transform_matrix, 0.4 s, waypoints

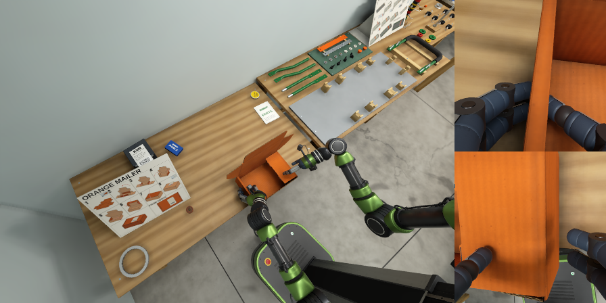R 480 -177 917, 27 30 -92, -9 -94 -33, 71, tips 0 -45 145, 12 43 147, -12 43 146. L 572 58 848, 66 -2 -75, -10 -99 -6, 3, tips 0 16 143, 12 -4 145, -12 -4 146. Base. Camera 480 323 1885, 27 -31 -91, -69 -73 5
right matrix: 0.959 -0.092 0.268 0.480 -0.174 -0.939 0.298 -0.177 0.224 -0.332 -0.916 0.917; gripper: 0.071; thumb: 0.000 -0.045 0.145; index: 0.012 0.043 0.147; middle: -0.012 0.043 0.146
left matrix: 0.745 -0.102 0.659 0.572 -0.115 -0.993 -0.024 0.058 0.657 -0.058 -0.751 0.848; gripper: 0.003; thumb: 0.000 0.016 0.143; index: 0.012 -0.004 0.145; middle: -0.012 -0.004 0.146
base: 0.000 0.000 0.000

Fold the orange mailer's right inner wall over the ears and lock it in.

right matrix: 0.958 -0.138 0.252 0.487 -0.176 -0.975 0.135 -0.175 0.228 -0.173 -0.958 0.882; gripper: 0.072; thumb: 0.000 -0.047 0.145; index: 0.012 0.042 0.147
left matrix: 0.743 -0.110 0.660 0.572 -0.120 -0.992 -0.030 0.059 0.658 -0.057 -0.750 0.834; gripper: 0.000; thumb: 0.000 -0.005 0.132; index: 0.012 0.017 0.134; middle: -0.012 0.016 0.135
base: 0.000 -0.001 0.001
